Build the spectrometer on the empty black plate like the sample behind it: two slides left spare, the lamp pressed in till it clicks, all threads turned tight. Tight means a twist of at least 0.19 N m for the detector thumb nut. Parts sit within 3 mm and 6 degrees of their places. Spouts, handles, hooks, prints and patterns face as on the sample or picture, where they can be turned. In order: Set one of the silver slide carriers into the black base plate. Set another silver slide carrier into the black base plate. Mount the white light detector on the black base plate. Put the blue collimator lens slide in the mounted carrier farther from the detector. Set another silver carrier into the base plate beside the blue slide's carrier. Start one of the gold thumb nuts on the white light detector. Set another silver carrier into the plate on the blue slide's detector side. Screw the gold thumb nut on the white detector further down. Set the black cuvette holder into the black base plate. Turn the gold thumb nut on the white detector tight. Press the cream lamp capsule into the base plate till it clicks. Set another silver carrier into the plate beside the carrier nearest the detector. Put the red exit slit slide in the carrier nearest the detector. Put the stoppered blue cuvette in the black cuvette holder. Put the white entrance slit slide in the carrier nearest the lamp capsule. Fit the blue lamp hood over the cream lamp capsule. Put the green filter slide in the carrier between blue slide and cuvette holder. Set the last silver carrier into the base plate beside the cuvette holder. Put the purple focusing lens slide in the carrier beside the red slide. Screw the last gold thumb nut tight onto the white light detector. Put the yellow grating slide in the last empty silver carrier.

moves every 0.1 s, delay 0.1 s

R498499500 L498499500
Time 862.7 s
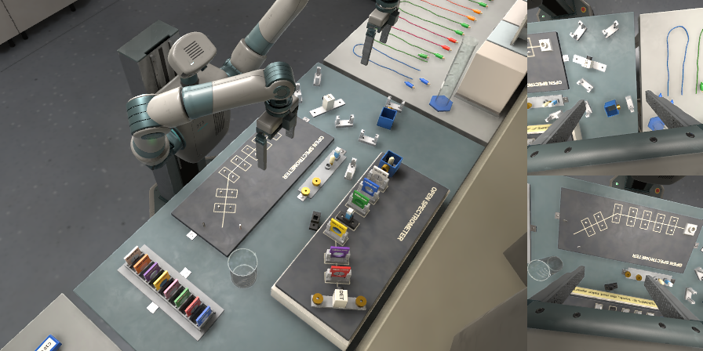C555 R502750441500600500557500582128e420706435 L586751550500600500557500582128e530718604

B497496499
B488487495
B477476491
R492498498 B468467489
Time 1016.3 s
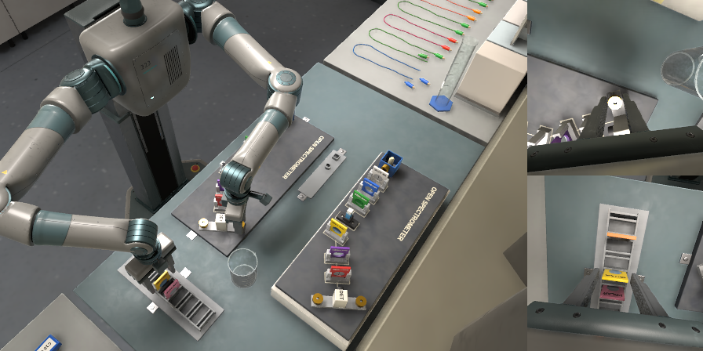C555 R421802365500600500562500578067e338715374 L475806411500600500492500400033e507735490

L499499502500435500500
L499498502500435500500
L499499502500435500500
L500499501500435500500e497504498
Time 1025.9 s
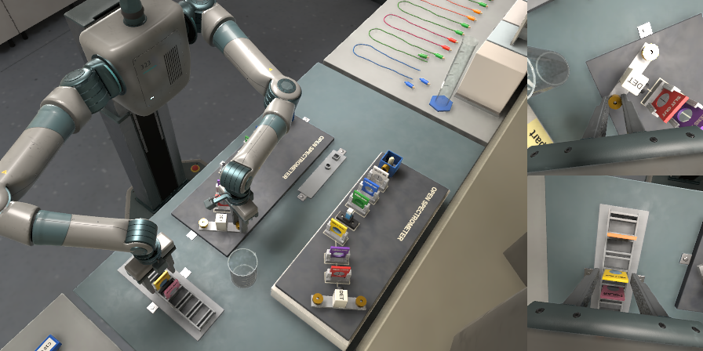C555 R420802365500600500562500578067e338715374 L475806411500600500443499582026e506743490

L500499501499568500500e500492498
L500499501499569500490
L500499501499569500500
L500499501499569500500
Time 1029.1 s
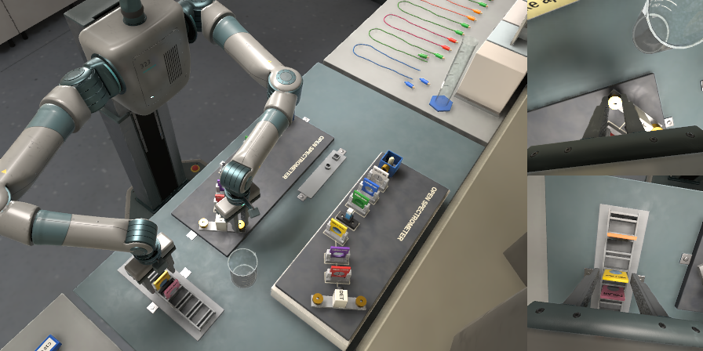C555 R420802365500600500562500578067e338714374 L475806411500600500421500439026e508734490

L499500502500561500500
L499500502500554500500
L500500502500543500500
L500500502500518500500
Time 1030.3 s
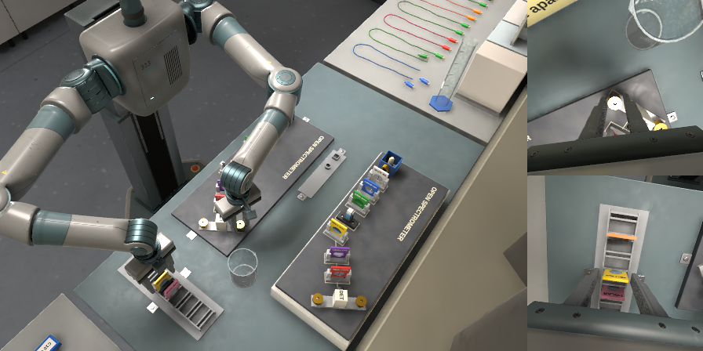C555 R420802365500600500562500578067e338715374 L475806411499600500426500433034e507734490

L500499502500433500500e498502498
L500499502500433500500
L500499501500435499500
L500499502500444500500
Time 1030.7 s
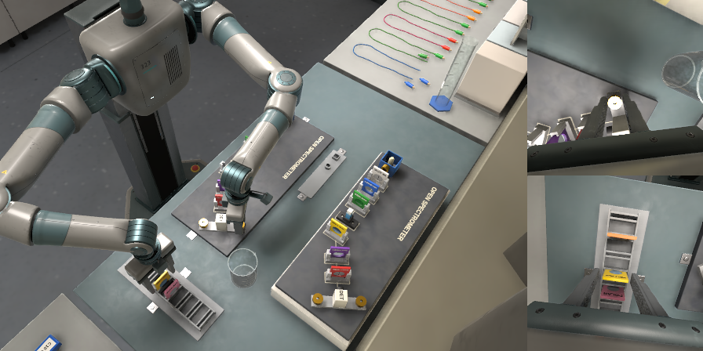C555 R421802365500600500562500578067e338715374 L475806411499600500496500400034e508734490

L500499501500457500500
L500499502500484500500
L500499502500512500486e498497498
L499499502500538500500
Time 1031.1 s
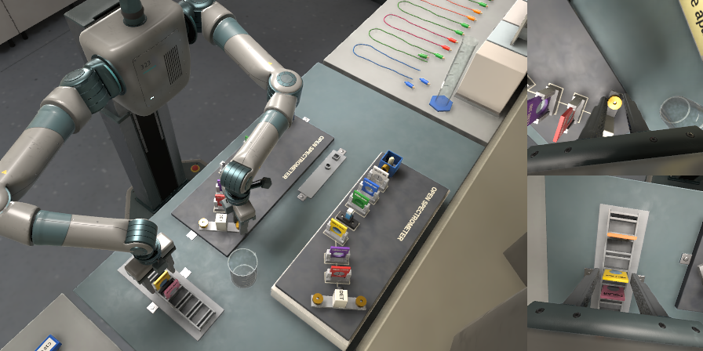C555 R420802365500600500562500578067e338715374 L475807411500600500548500412034e508736490

L499498501500554500500
L499498501500564500500
L500498501500566500500
L500498501500558500500e498498499
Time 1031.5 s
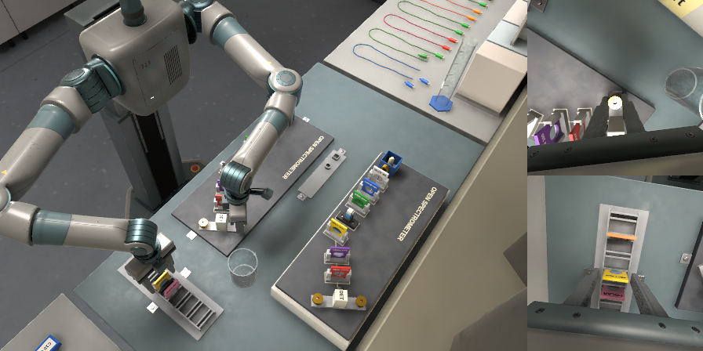C555 R420802365500600500562500578067e338715374 L475807411500600500496500400027e507735490

L500499501500548500500
L500499501500533500500
L499499501500522500500
L500499501500515500490
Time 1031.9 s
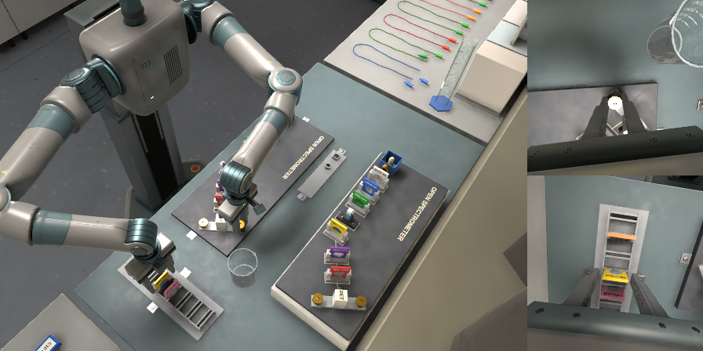C555 R421802365500600500562500578067e338714374 L475807411500600500441500419027e507734490

L500499501499511500500
L500499501499507500500
hold
hold
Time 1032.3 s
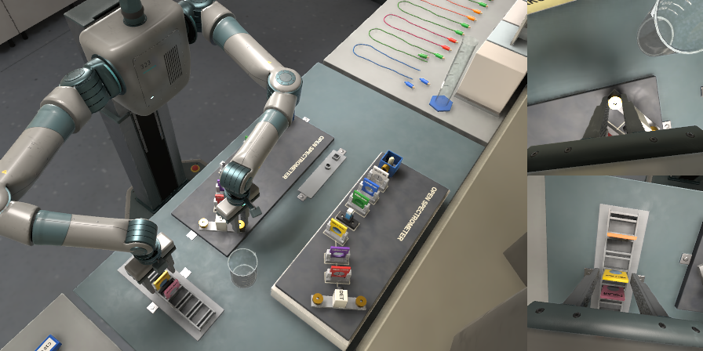C555 R420802365500600500562500578067e338715374 L475807411500600500431500428025e507734490

hold
hold
hold
R500499502500499500480 L499499501500502500513
hold
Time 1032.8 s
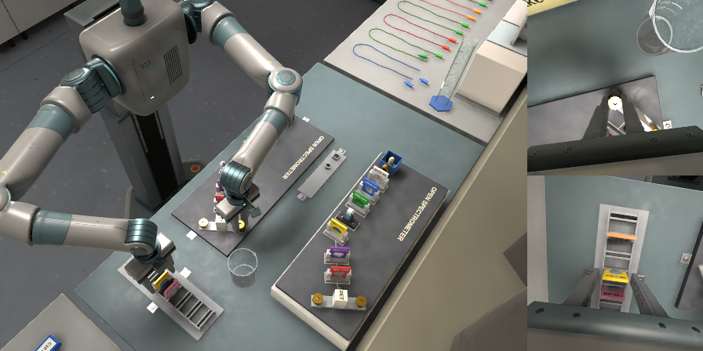C555 R420802365500600500562500579067e338714374 L475807411500600500430500429028e507734490

hold
hold
R500495501 L500496502
R500490501500500500496 L500490502
R500478501500501500500 L501478503e501486500
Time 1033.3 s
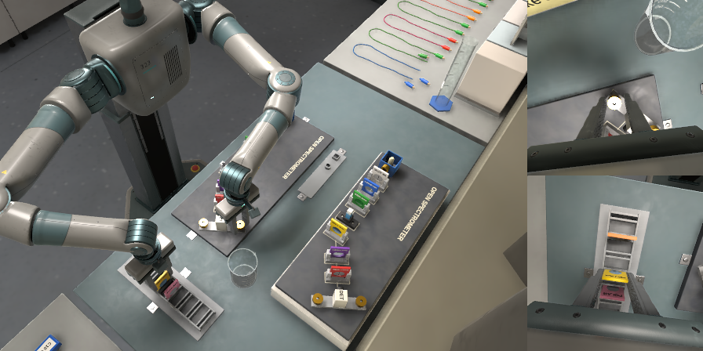C555 R420802365500600500561500579050e338714374 L475806411500600500429500430038e507734490

R500463502e498487502 L502463506e504477501
R501451506500505500500e498482503 L505451513e510471506
R505443513500511500500 L509444523e516469514
R509444524500516500500 L515448534e524473523
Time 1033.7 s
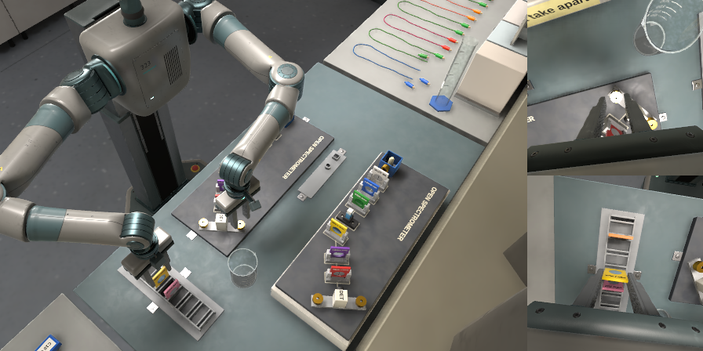C555 R421791365500600500563500578050e337711374 L475796412500600500429500430038e509727491

R515448535500519501500 L519457542e530477532
R519459544500520501500 L522472547
R521475549500521501500 L522485550
R521488551500521500500 L523494550501500501540
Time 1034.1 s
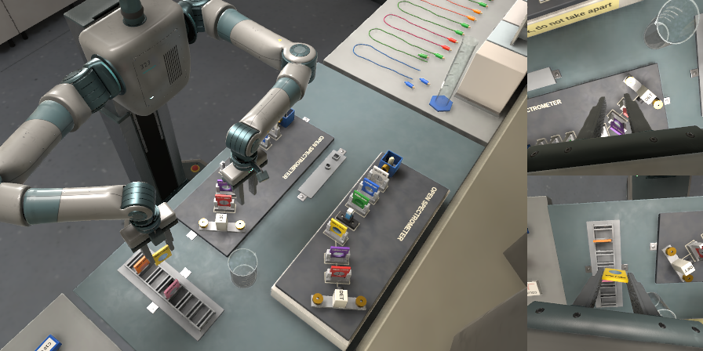C555 R425774375500600499578500563050e340703375 L481781425500600500429500430038e519718501

R521495551500521500500 L522498550501500501540
R521498551501520499500e531485499 L522500550501500500540
R522499551501520499500e535484500 L522499551500500500512
R522499552501520499500e538482502 L522499551
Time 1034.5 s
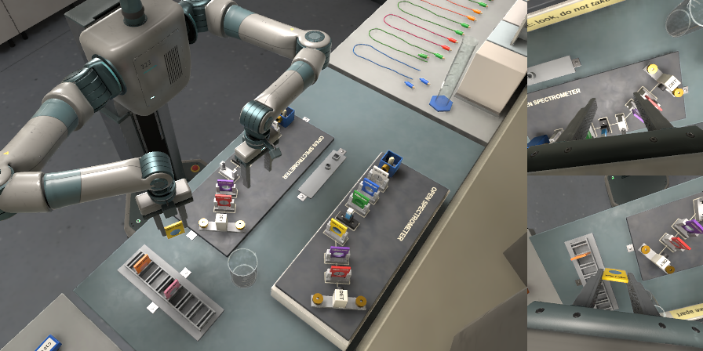C555 R433771392499600499591501542050e350697374 L489779442500600500429500430086e530719516

R522499552500521500500e542481503 L522499551e522500547
R522499552500521500500e545481505 L523500551e520499547
R521499551500521500500e547482507 L523499550
R521499551501521500500e547482509 L522499550
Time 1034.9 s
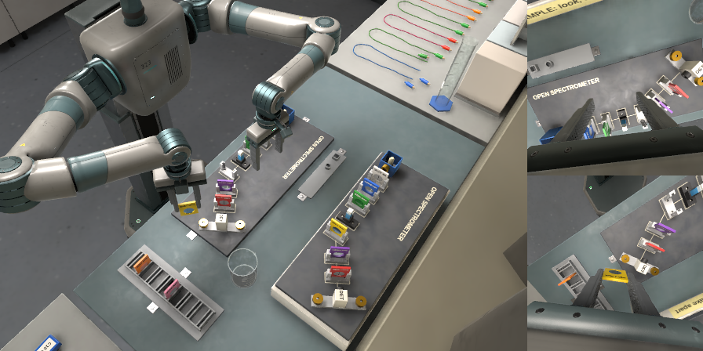C555 R440771410500600499598501518050e364690376 L497779459500600499429499430089e538719533

R522499551501521499500e549482512 L522499550
R522499552500520499500e551481515 L522499550
R521499552500520499500e552482518 L522499550
R521500552500521500500e553482521 L522500550
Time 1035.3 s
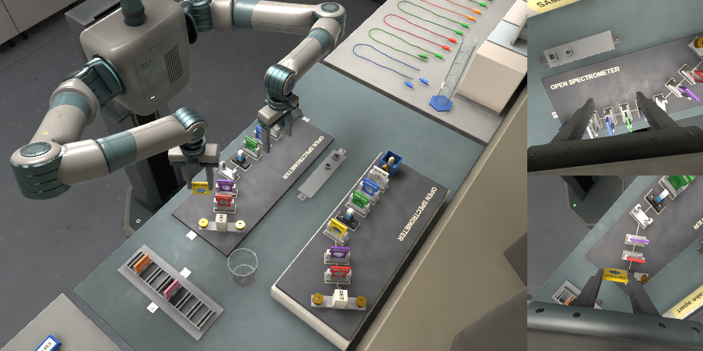C555 R448771427500600500600500493050e381683380 L505779476500600499429499430089e543719552

R521501551501521500500e552484523 L522500550
R521508551500521499500 L522499550
R521518550500520499500 L522499550
R520528548500520499500 L522499549
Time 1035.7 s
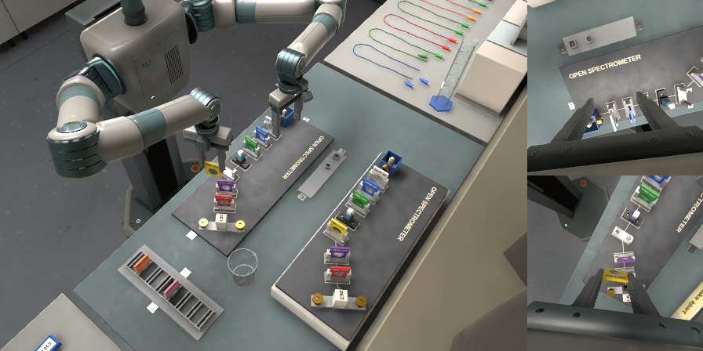C555 R455772445499600499595500469050e399677388 L512780493500600499429499430089e545720571

R518534544501521499500e556508527 L522499549
R514532534501519499500 L522499549
R508523522501516499500 L521499549
R504513512500511499500 L520499549
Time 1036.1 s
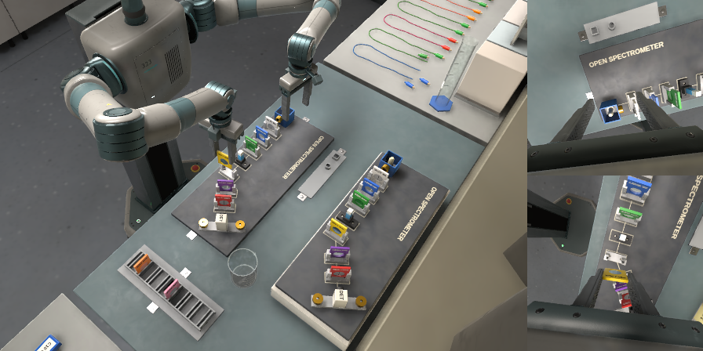C555 R462782460499600499585500447050e419678398 L521780510499600499429499430089e543721592

R500505504500506499500 L520499548
R499501501 L520499545
L518499541
L514499533
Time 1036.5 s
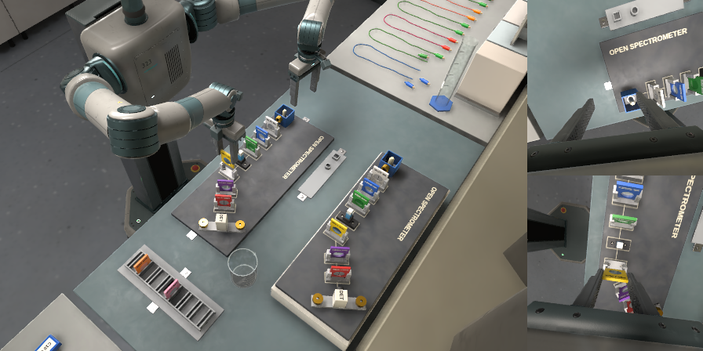C555 R463786463500600500579500439050e423679400 L528780527499600499429499430089e538723611

L509499522
L504499511
L501499504
hold
